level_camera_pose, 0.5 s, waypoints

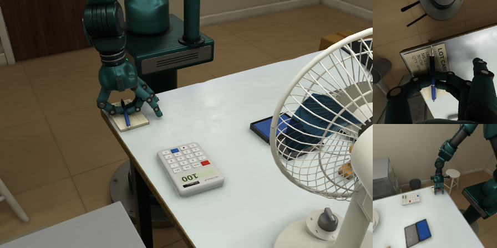R -152 530 823, 11 99 3, 96 -11 26, 5, tips 0 -16 129, 35 84 143, 12 7 131, -12 7 131, -35 78 145. Camera 543, 0 57 82, 100 0 0
R462632456511599503596489526005t500500500i500500500m500500500r500500500l500500500

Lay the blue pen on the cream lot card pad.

R462625456511599503596489526025t500490500i500512491m500513500r500513500l500514492
